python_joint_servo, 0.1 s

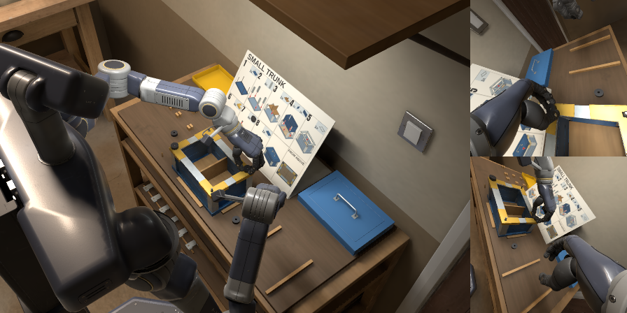R joints 52 38 -56 123 49 -99 -3, 412 -149 218, 0 0 -100, 77 63 0, 34, tips 15 22 124, 23 71 126, 7 72 125, -10 40 66, -21 39 59. L joints 37 73 -92 87 80 -50 -12, 518 49 138, 0 -1 -100, -51 86 0, 13, tips 24 -33 123, 25 -61 126, 5 -60 125, -10 -43 56, -22 -42 51. Torso joints 654. Base. Camera -33 -646 1222, 38 53 -76, 81 -59 0
right.servo_j([0.903, 0.660, -0.973, 2.141, 0.863, -1.721, -0.058])
right.gripper.move(0.034)
right.move_thumb(0.015, 0.022, 0.124)
right.move_index(0.023, 0.071, 0.126)
right.move_middle(0.007, 0.072, 0.125)
right.move_ring(-0.010, 0.040, 0.066)
right.move_little(-0.021, 0.039, 0.059)
left.servo_j([0.651, 1.268, -1.613, 1.514, 1.402, -0.873, -0.206])
left.gripper.move(0.013)
left.move_thumb(0.024, -0.033, 0.123)
left.move_index(0.025, -0.061, 0.126)
left.move_middle(0.005, -0.060, 0.125)
left.move_ring(-0.010, -0.043, 0.056)
left.move_little(-0.022, -0.042, 0.051)
torso.move(0.654)
base.move(0.000, 0.000, 0.000)

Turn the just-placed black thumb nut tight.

right.servo_j([0.901, 0.660, -0.974, 2.141, 0.862, -1.721, -0.057])
right.move_thumb(0.015, 0.022, 0.125)
right.move_ring(-0.010, 0.040, 0.065)
right.move_little(-0.022, 0.039, 0.059)
left.servo_j([0.652, 1.272, -1.608, 1.505, 1.412, -0.881, -0.228])
left.gripper.move(0.016)
left.move_thumb(0.023, -0.030, 0.123)
left.move_index(0.025, -0.063, 0.126)
left.move_middle(0.005, -0.063, 0.125)
